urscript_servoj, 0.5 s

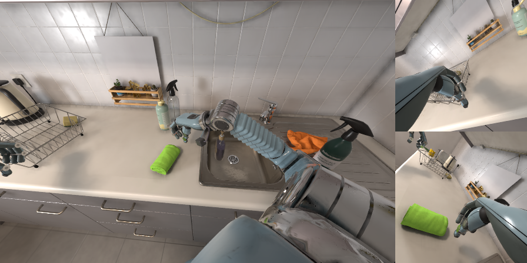R joints 4 53 11 137 46 -75 24, 455 -268 103, 7 0 -100, 98 18 6, 20, tips 16 72 128, 25 108 127, 7 108 127, -11 109 122, -28 112 106. L joints 72 73 -69 85 93 -30 -1, 669 234 132, 8 -4 -100, -88 47 -9, 27, tips 16 -67 127, 25 -111 127, 6 -111 127, -11 -112 122, -28 -115 106. Torso joints 415. Camera 104 -55 482, 58 -49 -65, -65 -76 0
servoj([0.0637, 0.9297, 0.1836, 2.3870, 0.8019, -1.3071, 0.4140]) # right
rq_move(208) # right
set_thumb([0.016, 0.072, 0.128]) # right
set_index([0.025, 0.108, 0.127]) # right
set_middle([0.007, 0.108, 0.127]) # right
set_ring([-0.011, 0.109, 0.122]) # right
set_little([-0.028, 0.112, 0.106]) # right
servoj([1.2495, 1.2749, -1.2064, 1.4889, 1.6277, -0.5190, -0.0138]) # left
rq_move(190) # left
set_thumb([0.016, -0.067, 0.127]) # left
set_index([0.025, -0.111, 0.127]) # left
set_middle([0.006, -0.111, 0.127]) # left
set_ring([-0.011, -0.112, 0.122]) # left
set_little([-0.028, -0.115, 0.106]) # left
set_torso([0.415])

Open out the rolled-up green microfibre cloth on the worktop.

servoj([0.1670, 0.9073, -0.0084, 2.3022, 0.9227, -1.1639, 0.1902]) # right
rq_move(206) # right
set_thumb([0.016, 0.071, 0.127]) # right
set_middle([0.006, 0.108, 0.127]) # right
servoj([1.2490, 1.2758, -1.2058, 1.4899, 1.6285, -0.5187, -0.0141]) # left
set_index([0.025, -0.110, 0.127]) # left
